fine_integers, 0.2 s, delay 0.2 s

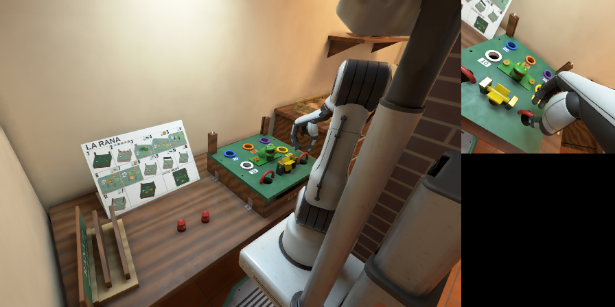R 344 -339 195, -12 -1 -99, 99 3 -12, 30, tips 21 41 177, 34 92 178, 8 92 178, -14 58 87, -31 56 79. Base. Camera -142 527 705, 64 -56 -52, -63 -77 5
34369,-33917,19471,-21352,-21935,1346,2973,2055,4083,17682,3354,9165,17802,848,9207,17817,-1400,5787,8716,-3088,5646,7862,0,0,0

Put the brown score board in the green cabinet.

37420,-26120,22331,-20156,-23093,1304,3032,2075,4094,17683,3353,9149,17800,846,9166,17814,-1401,5763,9212,-3001,5627,8184,11,6,1
